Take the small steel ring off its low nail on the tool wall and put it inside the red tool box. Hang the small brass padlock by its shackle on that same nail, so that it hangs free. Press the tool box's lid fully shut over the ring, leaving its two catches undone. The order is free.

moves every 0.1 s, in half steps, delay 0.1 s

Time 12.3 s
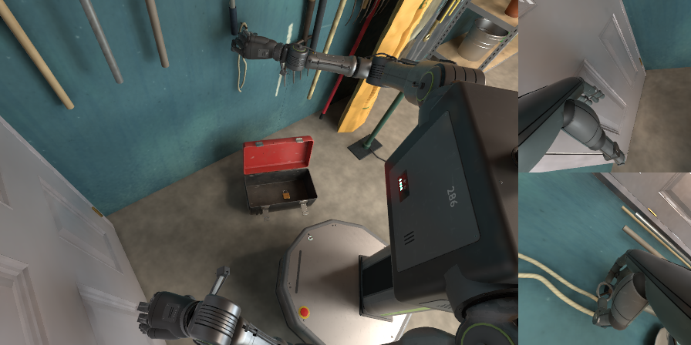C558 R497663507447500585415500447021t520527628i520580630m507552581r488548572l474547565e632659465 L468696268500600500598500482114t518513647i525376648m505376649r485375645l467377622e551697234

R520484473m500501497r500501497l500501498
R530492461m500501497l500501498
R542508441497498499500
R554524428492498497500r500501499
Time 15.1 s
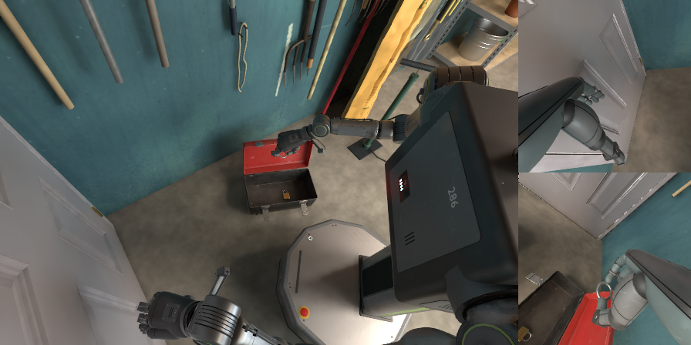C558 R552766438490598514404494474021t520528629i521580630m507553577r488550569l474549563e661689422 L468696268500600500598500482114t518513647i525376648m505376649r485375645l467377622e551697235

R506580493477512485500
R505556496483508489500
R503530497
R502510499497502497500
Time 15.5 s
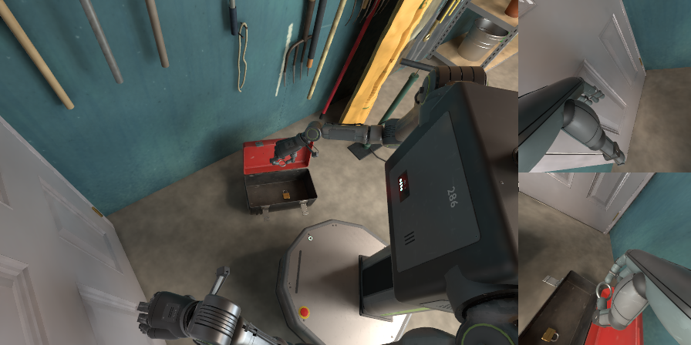C558 R554780436499600501402499481021t520528629i521580630m507553577r488550569l474549563e653693420 L468696268500600500598500482114t518513647i525376648m505376649r485375645l467377622e551697235

hold
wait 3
R502498499
hold
R503500501
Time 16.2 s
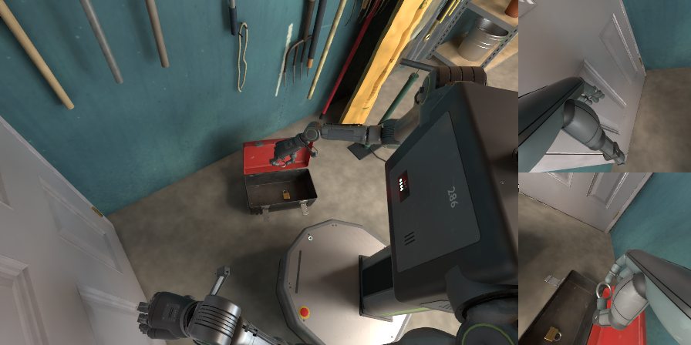C558 R554781436500600500402500481021t520528629i521580630m507553577r488550569l474549563e652694420 L468696268500600500598500482114t518513647i525376648m505376649r485375645l467377622e551697235

hold
hold
hold
R499498498t499503498l501500499
R499502498 L502504499
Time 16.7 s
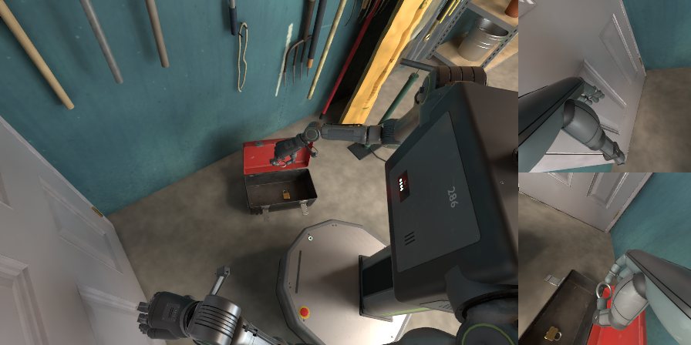C558 R554781437500600500402500481021t520528629i521580630m507553577r488550569l474549563e652694420 L468696268500600500598500482114t518513647i525376648m505376649r485375645l467377622e551697235

R499512498e497514499 L502512499e500512500
R500524500e498526501 L501524497e500526500
R500536500e499540503 L501536497e497540499
R500546500e498548501 L499546498e500548500
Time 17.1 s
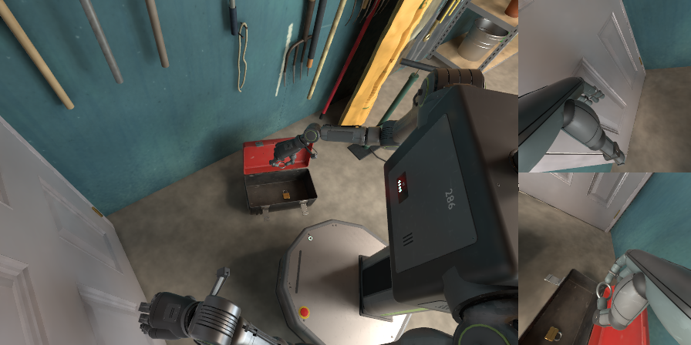C558 R554785437500600500402500481020t520528629i520580630m507553577r488550569l475549562e651696420 L468699268500600500598500482114t518513647i525376648m505376649r485375645l467377622e551699235

R502556499e495554498 L500558500e505554502
R502560499e494554496 L502562499e507556502
R502556499e495554498 L502558499e505554502
R500550500e497552499 L501552497e502552499
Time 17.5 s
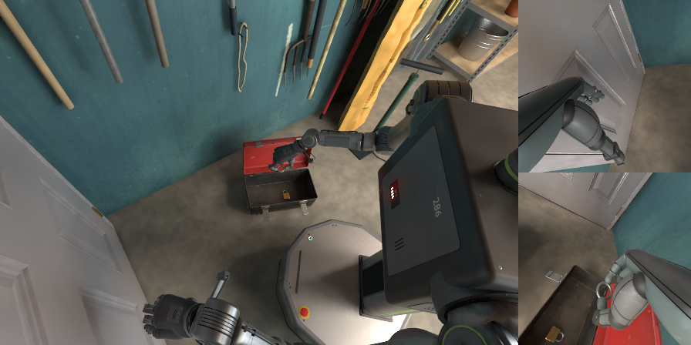C558 R554795437500600500402500481020t520528629i520580630m507553577r488550569l475549562e651704420 L468709268500600500598500482114t518513647i525376648m505376649r485375645l467377622e552708235

R499548498e497552499 L501550497e500550500
R499546498e498552501 L501548497e497550499
R499548498e498552501 L502548499e498552501
R502546499e501552502 L502546499e498552501
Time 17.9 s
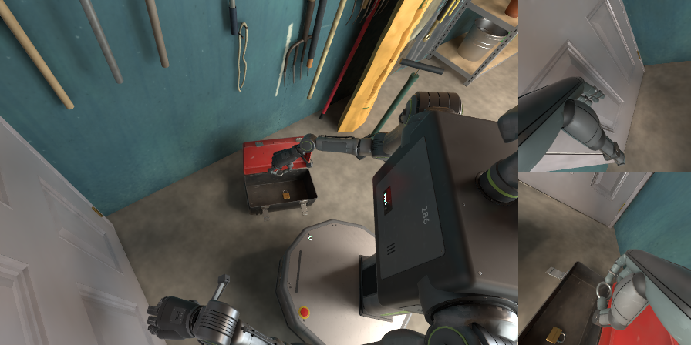C558 R554803437500600500402500481020t520528629i520580630m507553577r488550569l475549562e651713420 L468718267500600500598500482114t518513647i525376648m505376649r485375645l467377622e552717235

R502550499e500552500 L502550499e498552501
R502550499e498552501 L500552500e500552500
R500550500e498552501 L500550500e500552500
R500548500e498552501 L500550500e500552500
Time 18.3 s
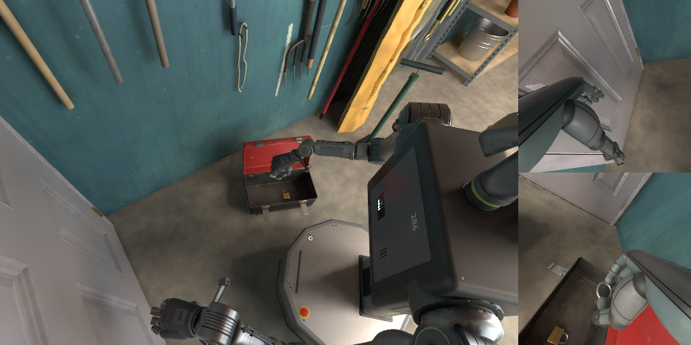C558 R554813437500600500402500481020t520528629i520580630m507553577r488550569l475549562e651722420 L468727268500600500598500482114t518513647i525376648m505376649r485375645l467377622e552726235

R500550500e498552501 L501550497e500552500
R500550500e498552501 L501550497e500552500
R500548500e498552501 L501548497e499552498
R500548500e500552500 L502550499e500552500
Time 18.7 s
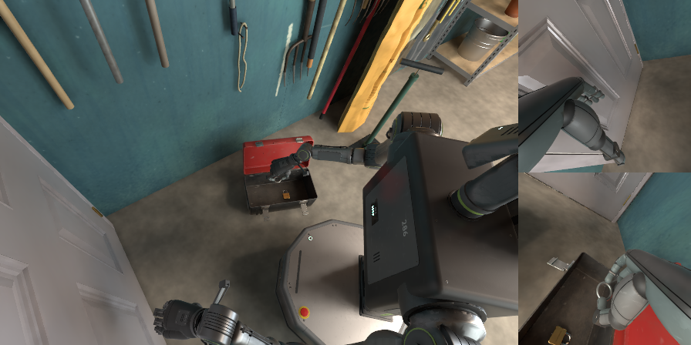C558 R554822437500600500402500481020t520528629i520580630m507553577r488550569l475549562e651731420 L468736268500600500598500482114t518513647i525376648m505376649r485375645l467377622e552735235

R502548499e500552500 L502548499e498552501
R502548499e500552500 L502550499e498552501
R500550500e500552500 L500550500e498552501
R500546500e500552500 L500548500e497550499
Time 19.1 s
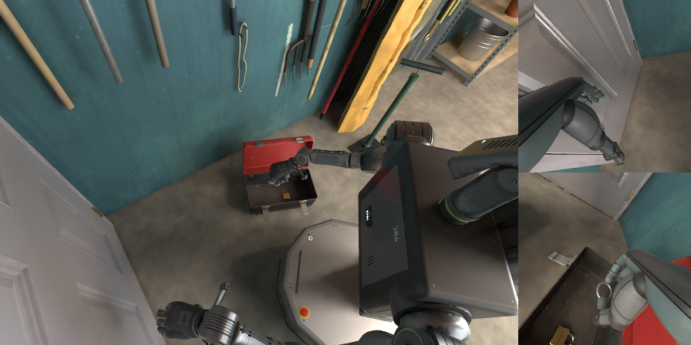C558 R554830437500600500402500481020t520528629i520580630m507553577r488550569l475549562e651740420 L468745268500600500598500482114t518513647i525376648m505376649r485375645l467377622e552744235

R500540500e503550503 L500540500e493548498
R500526500e504540505 L501528497e490538497
R500514500 L501514497
R500504500
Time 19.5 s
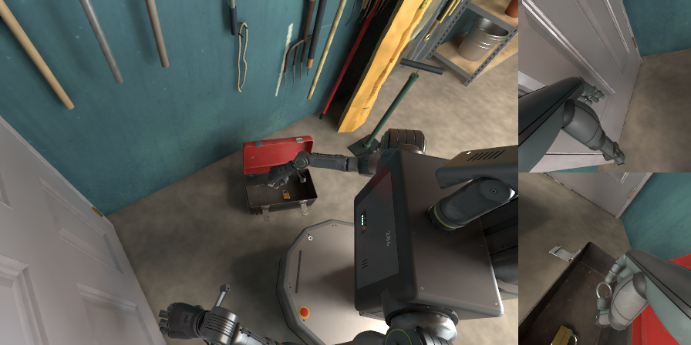C558 R554837437500600500402500481020t520528629i520580630m507553577r488550569l475549562e651749420 L468752268500600500598500482114t518513647i525376648m505376649r485375645l467377622e551752235

hold
hold
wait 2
R499512498
R499526498
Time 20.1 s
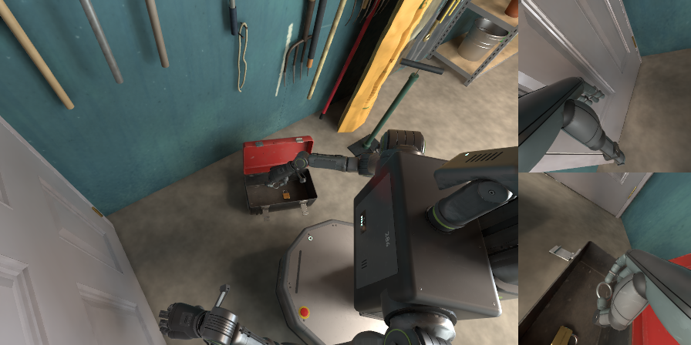C558 R554838437500600500402500481020t520528629i520580630m507553577r488550569l475549562e651750420 L468752267500600500598500482114t518513647i525376648m505376649r485375645l467377622e551753235

R499552496
R499572496
R500596496500498500500
R499608498
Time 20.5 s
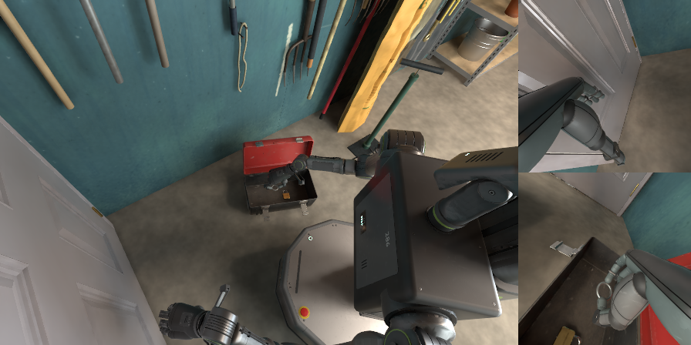C558 R554845436500600500402500481020t520528629i520580630m507553577r488550569l475549562e647752418 L468752267500600500598500482114t518513647i525376648m505376649r485375645l467377622e551753235

R500610500
R500602500t498502498
R502582499
R502562499
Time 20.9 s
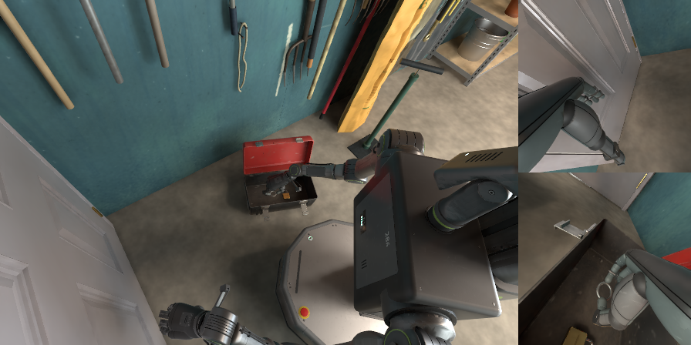C558 R553862436500600499402500480020t520528629i520580630m507553577r488550569l475549562e634756415 L468752267500600500598500482114t518513647i525376648m505376649r485375645l467377622e551753235

R503544501
R500532500502500499500
R500526500
R500522500
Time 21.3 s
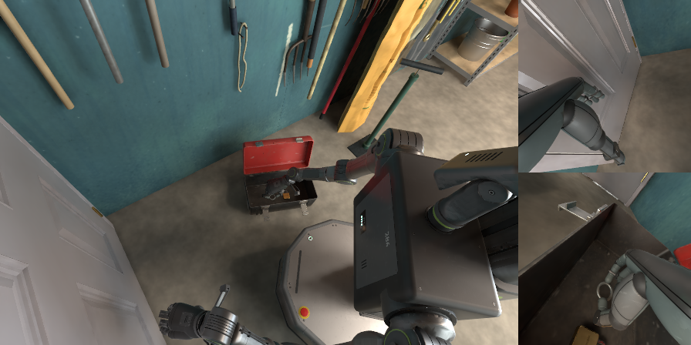C558 R554874436500600500402500480021t519528628i520580630m507553577r488550569l475549562e623757414 L468752267500600500598500482114t518513647i525376648m505376649r485375645l467377622e551753235

R500514500
hold
hold
hold
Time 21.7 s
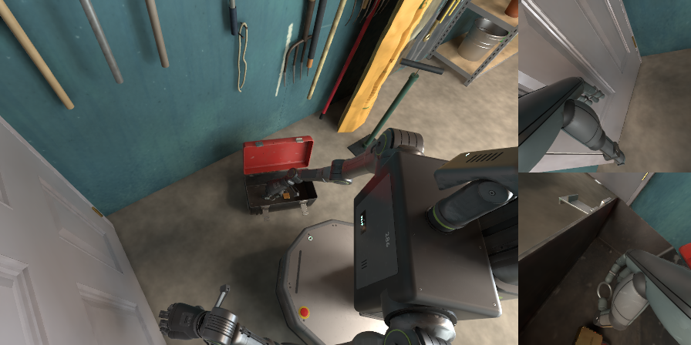C558 R553876436500600500402500480021t519528628i521580629m507553577r488550569l475549562e619757414 L468752267500600500598500482114t518513647i525376648m505376649r485375645l467377622e551753235

R500500500t500502499i500496499
R500496500t500501500i500499500
R500494500t500499500i500501500
R500492500
R500484500t500498500i500501500
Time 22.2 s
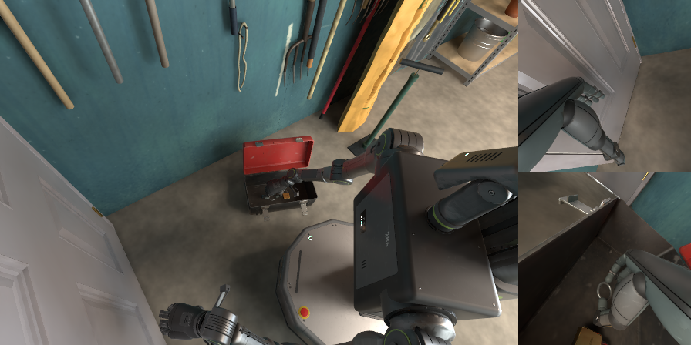C558 R553876436500600500402500480021t519528628i520581630m507553577r488550569l475549562e620757414 L468753267500600500598500482114t518513647i525376648m505376649r485375645l467377622e551753235

R503472501t500497500i500504500m500500502r500499502l500499502
R511458502t499494503i499507500m500499506l500498504
R526448505t499492508i498509505m500500507r500497504l500499503
R556460511t498491514i498507509m500500507r500497504
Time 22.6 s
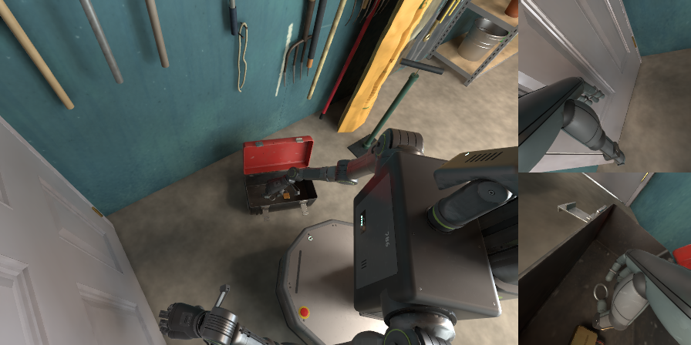C558 R554871436500600500402500480029t518522630i520587630m507552581r488549571l474547565e625757414 L468752267500600500598500482114t518513647i525376648m505376649r485375645l467377622e551753235

R583478515t498496509i498507510m500500505r500498504l500500502
R593494518t498499503
R586498516t499500499m500500502r500500502l500500502
R564498512r500501502l500500502
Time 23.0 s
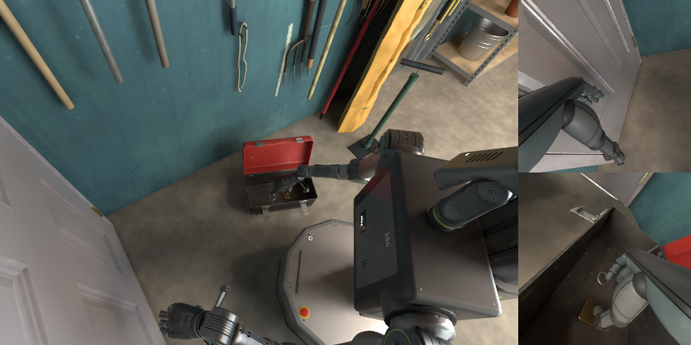C558 R566868439500600500402500481039t516517641i518595641m507552587r489546575l474547567e640755415 L468752267500600500598500482114t518513647i525376648m505376649r485375645l467377622e551753235

R546498508t502499500 L500500500
R524498506r500501502l501500502
hold
Rr500501502l501500502
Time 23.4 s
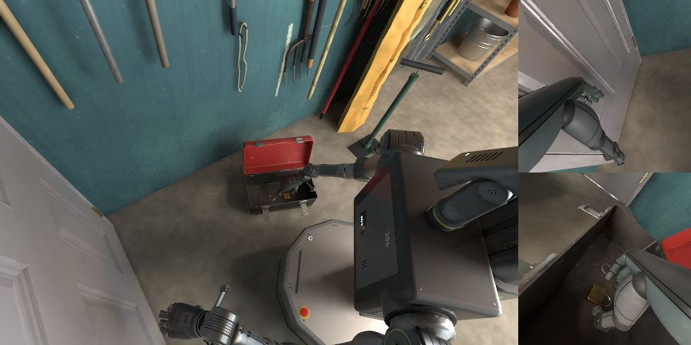C558 R575868440500600500402500481040t518516640i517595641m507552588r489547577l474547569e646753416 L468753268500600500598500482114t518513647i525376648m505376649r485375645l467377622e551753235

hold
Rl500499501
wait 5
R500514500t500503494i501497494
R500528500t500505492i501495492
R500538500500502500500t501504492i501496492
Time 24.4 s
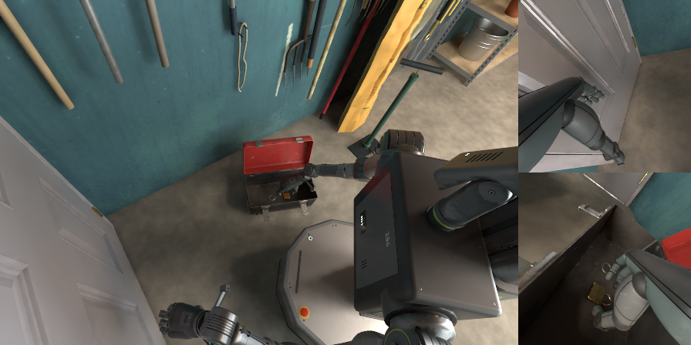C558 R575868440500600500402500480038t518517639i518594640m507552588r489548579l475546571e646753416 L468753268500600500598500482114t518513647i525376648m505376649r485375645l467377622e551753235

R502538499t500502499i500499500r500500499
R500526500t500504500i500497500m500500498r500500497l500501498
Rt500501498i500500499m500500501r499500500l500501500
Rt500501499i500498498m500500499r499500500l501500500
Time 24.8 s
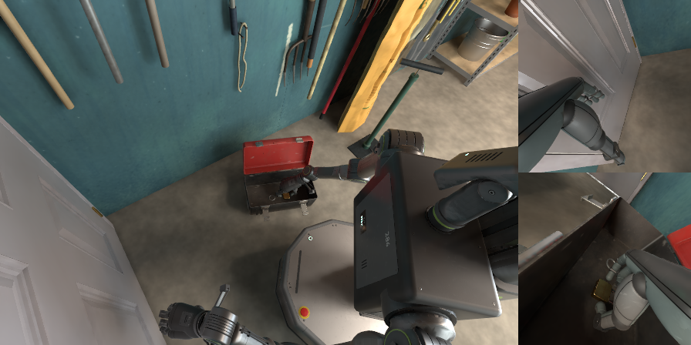C558 R575875440500600500402500481031t518522633i518590634m507552588r489548578l475546570e638755416 L468753268500600500598500482114t518513647i525376648m505376649r485375645l467377622e551753235

Rt500502500i500497499m500500496r500500497l500500497
Rt500499498i500500498m500500501r500500501l500500501
Rt501500499i500500499m500500502r500500501l500500501
R500500500t501500497i500501498m500500503
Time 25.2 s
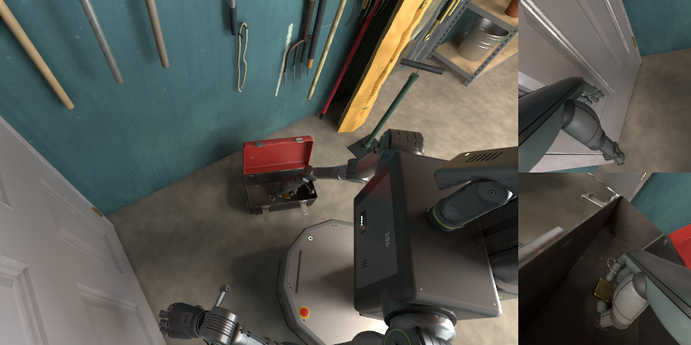C558 R575875440500600500402500481028t518524631i519587632m507552585r488548576l474547569e637755416 L468753268500600500598500482114t518513647i525376648m505376649r485375645l467377622e551753235

R500502500t502504498i501496499r500500501
R500502500t501508498i501493499
R500502500t501510499i501490499
Rt500499500i501494500
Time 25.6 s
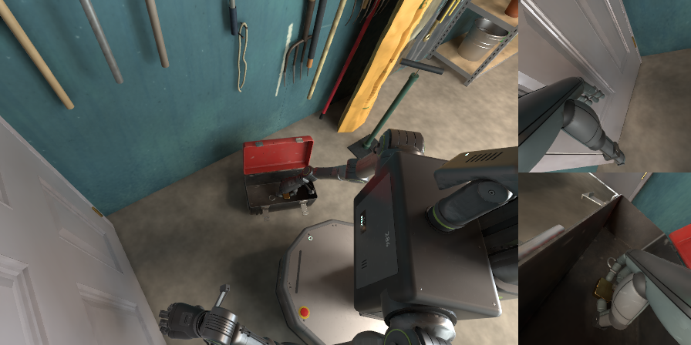C558 R575876440500600500402500481024t520527628i520584630m507552588r488548579l474547571e637755416 L468753268500600500598500482114t518513647i525376648m505376649r485375645l467377622e551753235

Rt500501499i501496498m500500499r500500499
Rt500507497i501492496m500500496r500500497l501500497
Rt501514495i502489494r500500496
Ri502488495m500500496l501501497
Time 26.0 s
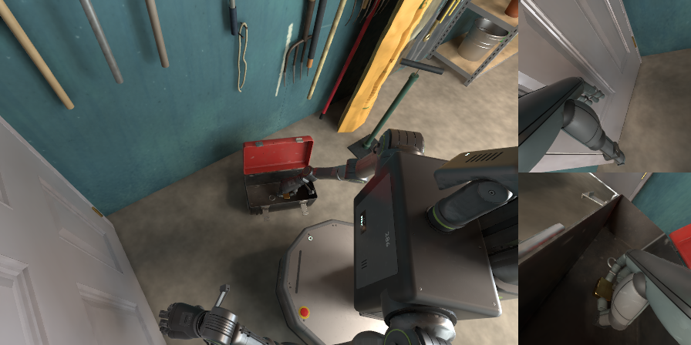C558 R575876440500600500402500481021t520528628i520581629m507552587r488548578l475547570e636755416 L468753268500600500598500482114t518513647i525376648m505376649r485375645l467377622e551753235

R499496498t501514496i502486495m500500496r500500497l501501497
R499488498m500500496r500500497l501501497e500490500 L502488499e500490500
R500472500m500500496r500500497l500500497e500474500 L502472499e500474500
R500452500m500500496r500501497l500500497e503458501 L501452497e497456499
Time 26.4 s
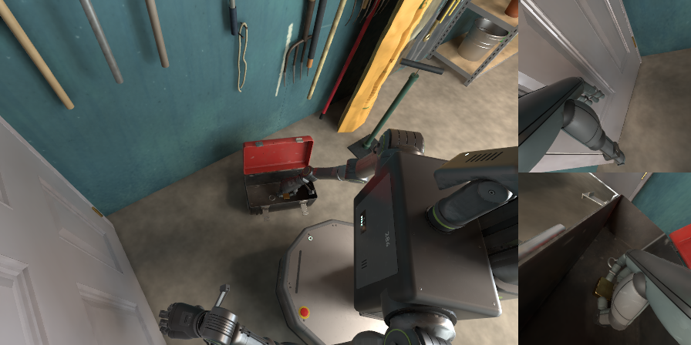C558 R575876440500600500402500481020t520529628i520581630m507552581r488548573l475548566e637755416 L468752268500600500598500482114t518513647i525376648m505376649r485375645l467377622e551753235

R500442500r500501497e506448500 L501442497e497448499
R500440500m500500497r500501497l500501497e504446500 L501444497e497446499
R500450500e492450501 L500454500e504452500
Rm500501498r500501498e490466502 L500472500e505468502
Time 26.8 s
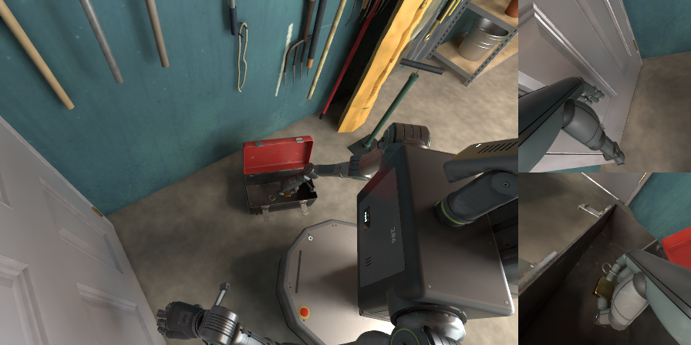C558 R575867440500600500402500481020t520529628i520581630m507552577r488548569l475548562e638747415 L468743267500600500598500482114t518513647i525376648m505376649r485375645l467377622e550745234

R500486500
hold
Rr499502499l500501500
hold
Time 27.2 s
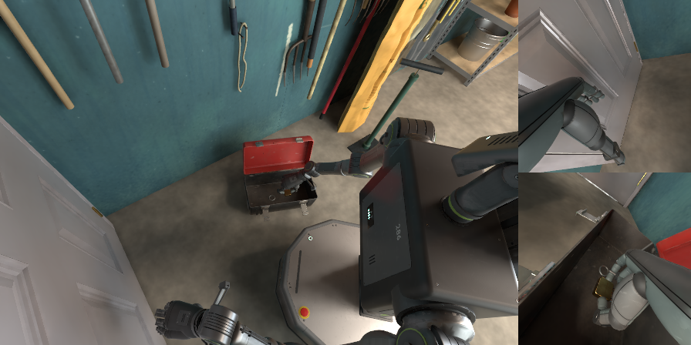C558 R575864440500600500402500481020t520529628i520581630m507553575r489549568l474549561e636743416 L468740268500600500598500482114t518513647i525376648m505376649r485375645l467377622e551741235

hold
R500482500
R500466500
R500440500
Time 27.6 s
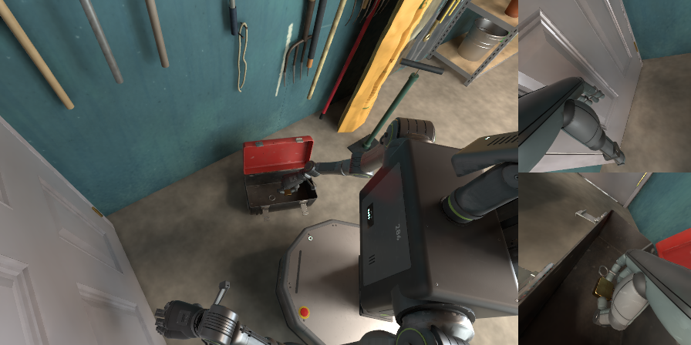C558 R575862440500600500402500481020t520529628i520581630m507553575r488551567l474550561e637743416 L468740268500600500598500482114t518513647i525376648m505376649r485375645l467377622e551741235

R502420499
R498398501503496503500
R495382504509490507500
R490372506513486512500
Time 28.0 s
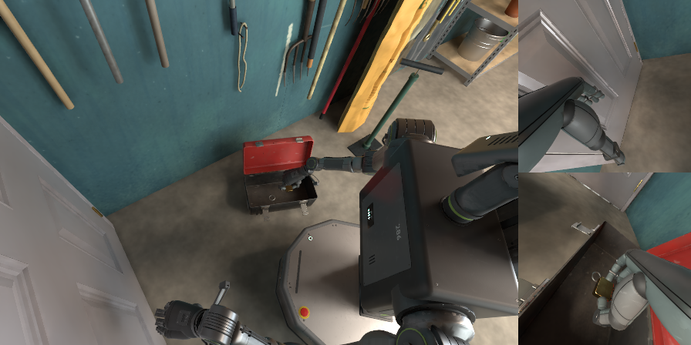C558 R575851441500600501402500481020t520529628i520581630m507553575r488551567l474550561e651740416 L468740268500600500598500482114t518513647i525376648m505376649r485375645l467377622e551741235

R484368508518482514500
R480368510521480515500
R475368514523480515500
R472370517523480515500
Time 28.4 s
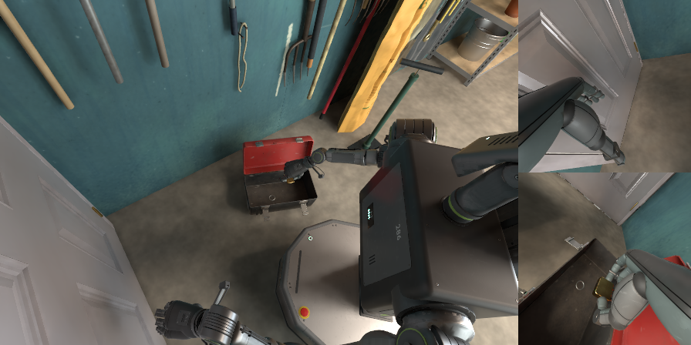C558 R572829442493599511404496471020t520529628i520581630m507553575r488551567l474550561e666732420 L468740268500600500598500482114t518513647i525376648m505376649r485375645l467377622e551741235

R467372519523480515500
R464376523525480514500
R459376527527482513500
R457378527528482511500
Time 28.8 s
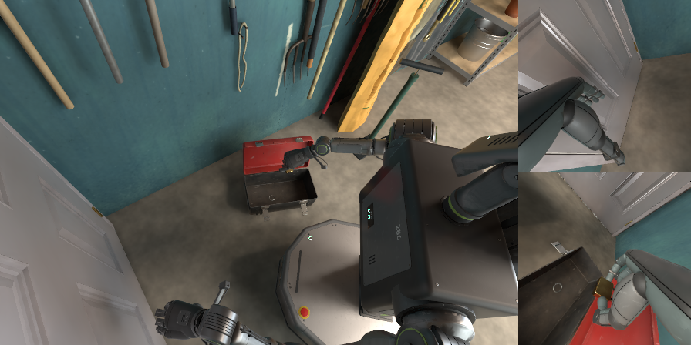C558 R566807446482596523409493459020t520529628i520581630m507553575r488551567l474550561e673723428 L468740268500600500598500482114t518513647i525376648m505376649r485375645l467377622e551741235

R455378528528484513500
R454380531528484513500
R454382531528484513500
R453384533530484512500
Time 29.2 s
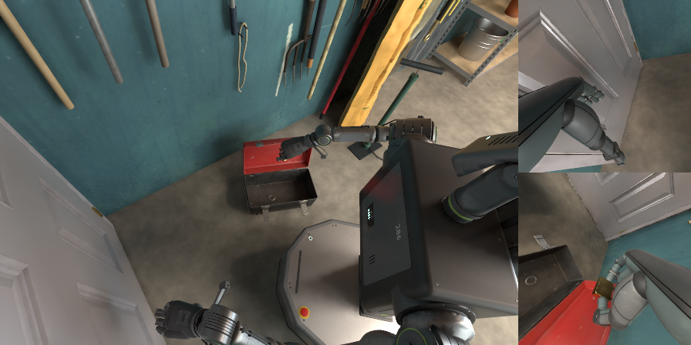C558 R557783453472588538415495448020t520529628i520581630m507553575r488551567l474550561e674714439 L468740268500600500598500482114t518513647i525376648m505376649r485375645l467377622e551741235

R450384532530486512500
R449384535530486512500
R449384535530488512500
R448386537533488513500
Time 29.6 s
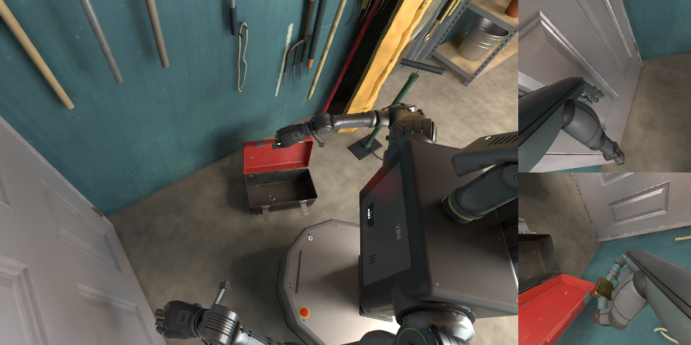C558 R548763460462578550420500440020t520529628i520581630m507553575r488551567l474550561e670703452 L468740268500600500598500482114t518513647i525376648m505376649r485375645l467377622e551741235

R448388537533490513500
R446388538533490513500
R446388538531492514500
R449388539531494514500
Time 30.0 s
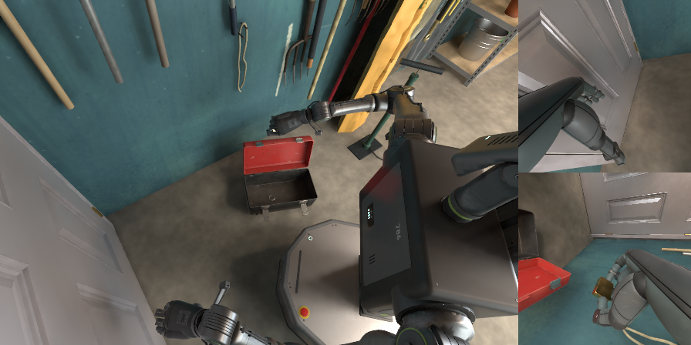C558 R538743467454564561424506436020t520529628i520581630m507553575r488551567l474550561e664690463 L468740268500600500598500482114t518513647i525376648m505376649r485375645l467377622e551741235

R449388539530494516500
R447388542530496516500
R447390542530496516500
R446390542528498517500
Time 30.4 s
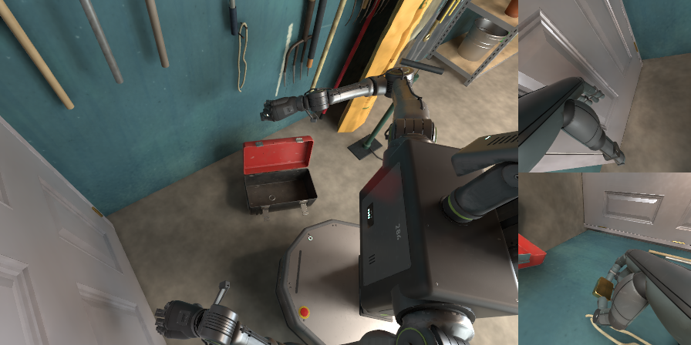C558 R529723475447549569425511435020t520529628i520581630m507553575r488551567l474550561e657675472 L468740268500600500598500482114t518513647i525376648m505376649r485375645l467377622e551741235

R447390542527500520500
R447390542525502520500
R448388544524504523500
R451388545522504524500
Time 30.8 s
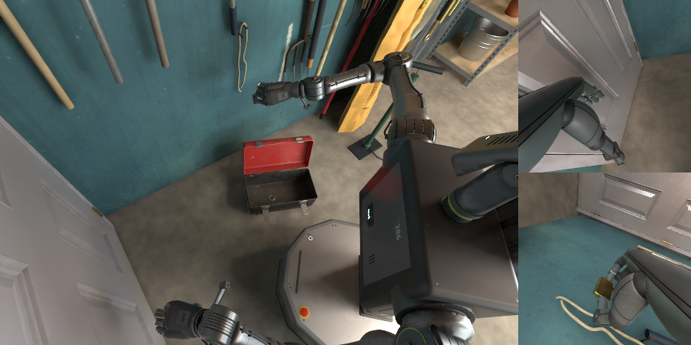C558 R520706482443534574424512436020t520529628i520581630m507553575r488551567l474550561e650663477 L468740268500600500598500482114t518513647i525376648m505376649r485375645l467377622e551741235

R451388545521504526500
R453386544519504527500
R455388545515506528500
R459394544513506529500
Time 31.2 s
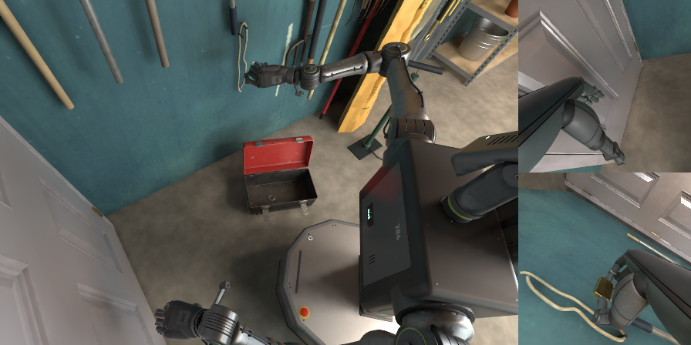C558 R510684491441514579421508439020t520529628i520581630m507553575r488551567l474550561e644656479 L468740268500600500598500482114t518513647i525376648m505376649r485375645l467377622e551741235

R463404542513506527500
R468428538510504520500
R474454532
R483478522
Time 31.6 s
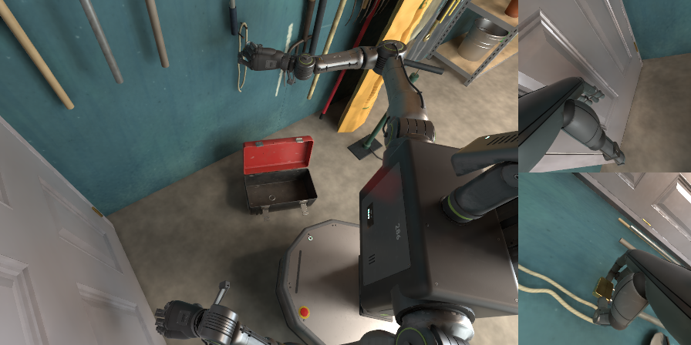C558 R503669499442501582418500442020t520529628i520581630m507553575r488551567l474550561e639655480 L468740268500600500598500482114t518513647i525376648m505376649r485375645l467377622e551741235

hold
hold
hold
hold
R504496499
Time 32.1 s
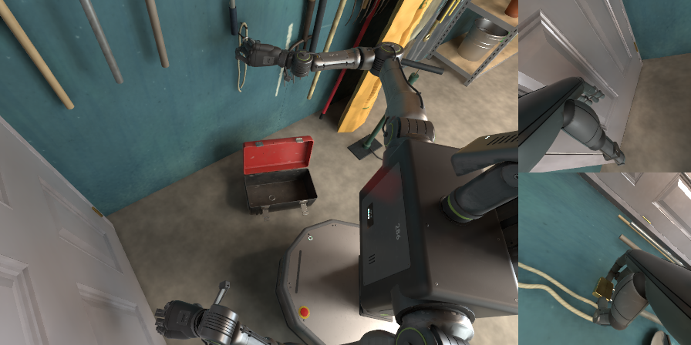C558 R501667501442500582418500442020t520529628i520581630m507553575r488551567l474550561e638657480 L468740268500600500598500482114t518513647i525376648m505376649r485375645l467377622e551741235

R503496501
R497496510
R492496518
R488496524
R488496524
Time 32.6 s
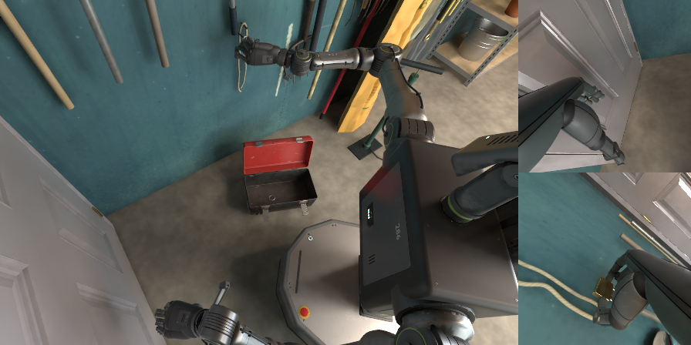C558 R500667503442500582418500442020t520529628i520581630m507553575r488551567l474550561e637658480 L468740268500600500598500482114t518513647i525376648m505376649r485375645l467377622e551741235

R487496522
R488498518
R494504511
R500508504
